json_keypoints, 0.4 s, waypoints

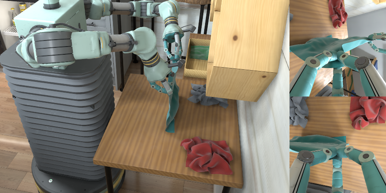R 533 -189 223, 36 22 -91, -43 -82 -37, 0, tips 0 -10 145, 6 3 143, -7 3 145. L 533 50 225, 26 -78 -57, 36 -47 81, 0, tips 0 5 148, 5 -4 148, -9 -5 150. Base. Camera 622 -1022 846, -16 77 -62, 98 21 0
{"right": {"points": [489.3, -216.0, 332.1, 537.0, -181.0, 227.2, 528.4, -197.7, 219.7], "thumb": [0.0, -9.8, 144.7], "index": [6.1, 2.5, 143.3], "middle": [-7.2, 3.2, 144.7]}, "left": {"points": [501.6, 143.7, 293.8, 536.3, 45.5, 233.4, 529.2, 54.9, 217.2], "thumb": [0.0, 4.8, 147.8], "index": [5.1, -4.3, 147.7], "middle": [-8.7, -5.1, 149.7]}, "base": [0.0, 0.0, 0.000]}

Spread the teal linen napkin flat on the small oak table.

{"right": {"points": [449.8, -214.7, 302.7, 495.8, -179.6, 197.1, 487.2, -196.1, 189.8], "thumb": [0.0, -2.1, 140.0], "index": [-3.7, -2.0, 137.1], "middle": [4.4, -2.1, 137.2]}, "left": {"points": [464.0, 144.5, 266.3, 497.7, 43.7, 208.1, 485.4, 59.8, 182.4], "thumb": [0.0, -11.0, 138.9], "index": [-14.1, 7.7, 134.1], "middle": [14.3, 8.3, 134.0]}, "base": [0.0, 0.3, 0.000]}
